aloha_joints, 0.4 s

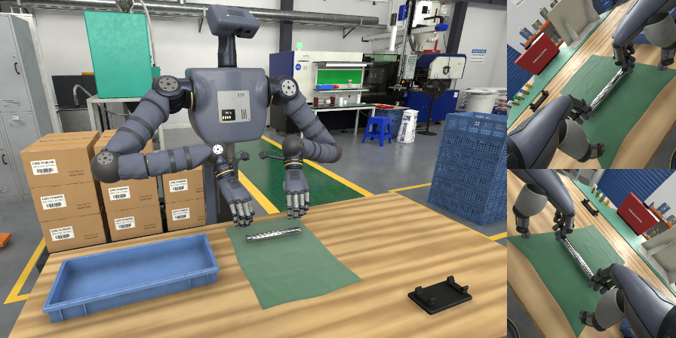R joints 46 41 -84 133 16 -83 72, 377 -72 869, -1 0 -100, 96 29 -1, 43, tips 15 18 124, 21 76 125, 4 76 125, -12 77 122, -28 79 109. L joints 18 38 -51 133 15 -82 42, 389 97 870, -1 1 -100, -93 37 1, 51, tips 15 -15 125, 21 -79 125, 4 -82 126, -12 -79 122, -27 -81 109. Torso joints 731. Base. Camera 1129 -337 1310, -87 36 -33, 38 93 0
[0.321, 0.660, -0.886, 2.320, 0.263, -1.437, 0.736, 0.53, 0.015, -0.015, 0.125, 0.021, -0.079, 0.125, 0.004, -0.082, 0.126, -0.012, -0.079, 0.122, -0.027, -0.081, 0.109, 0.807, 0.718, -1.465, 2.326, 0.275, -1.448, 1.260, 0.45, 0.015, 0.018, 0.124, 0.021, 0.076, 0.125, 0.004, 0.076, 0.125, -0.012, 0.077, 0.122, -0.028, 0.079, 0.109, 0.731, 0.000, 0.000, 0.000]

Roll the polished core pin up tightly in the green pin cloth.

[0.313, 0.686, -0.879, 2.327, 0.291, -1.413, 0.720, 0.44, 0.015, -0.018, 0.124, 0.021, -0.076, 0.126, 0.004, -0.076, 0.125, -0.012, -0.077, 0.122, -0.027, -0.079, 0.109, 0.808, 0.718, -1.465, 2.326, 0.274, -1.449, 1.260, 0.46, 0.015, 0.017, 0.124, 0.021, 0.076, 0.125, 0.004, 0.076, 0.125, -0.012, 0.077, 0.122, -0.028, 0.079, 0.109, 0.731, 0.000, 0.000, 0.000]
